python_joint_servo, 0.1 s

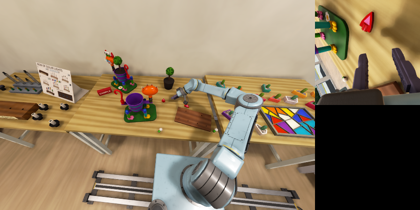R joints 40 81 74 92 -50 57 -25, 608 122 66, -9 73 -68, 54 -54 -64, 37. Torso joints 512. Base. Camera 16 192 694, 63 6 -78, 10 -100 0
arm.servo_j([0.696, 1.405, 1.294, 1.601, -0.868, 0.993, -0.434])
arm.gripper.move(0.037)
torso.move(0.512)
base.move(0.000, 0.000, 0.000)

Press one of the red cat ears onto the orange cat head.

arm.servo_j([0.720, 1.404, 1.281, 1.610, -0.810, 0.965, -0.315])
